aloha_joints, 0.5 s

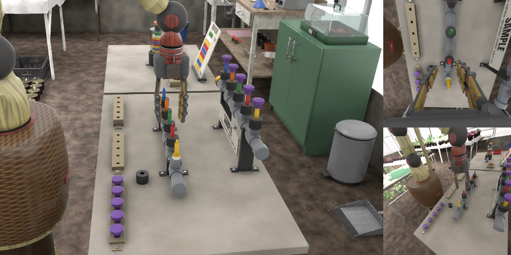R joints 0 1 33 102 0 44 79, 516 0 180, 0 0 -100, 98 18 0, 52. Torso joints 249. Camera 505 -1079 697, 6 89 -46, 100 -5 4
[0.006, 0.014, 0.572, 1.784, 0.008, 0.765, 1.376, 0.39, 0.249]

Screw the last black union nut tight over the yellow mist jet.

[0.155, -0.071, 0.624, 1.909, 0.013, 0.687, 0.234, 0.39, 0.249]
